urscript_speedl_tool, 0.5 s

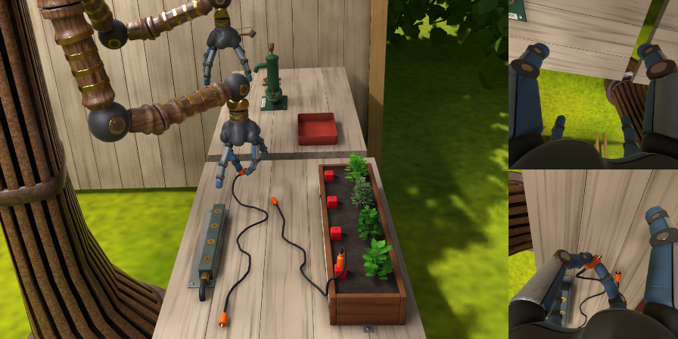R -87 844 1657, 0 100 2, 80 1 -60, 12, tips 0 -15 179, 121 0 174, 0 17 179, -121 0 174. L -146 665 2118, 0 100 0, 78 0 -63, 195, tips 0 110 179, 110 0 179, 0 -110 179, -110 0 179. Base. Camera 1731, -3 46 89, 100 6 0

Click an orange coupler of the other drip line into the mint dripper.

speedl(in_tool([-0.179, 0.080, -0.024, -0.01, 0.00, 1.35]), a=5) # right
rq_move(255) # right
set_thumb([0.000, 0.000, 0.000]) # right
set_index([0.000, 0.000, 0.000]) # right
set_middle([0.000, 0.000, 0.000]) # right
set_ring([0.000, 0.000, 0.000]) # right
speedl(in_tool([0.001, 0.000, 0.000, 0.00, 0.00, 0.00]), a=5) # left
rq_move(0) # left
set_thumb([0.000, 0.000, 0.000]) # left
set_index([0.000, 0.000, 0.000]) # left
set_middle([0.000, 0.000, 0.000]) # left
set_ring([0.000, 0.000, 0.000]) # left
set_base([0.000, 0.000, 0.000])
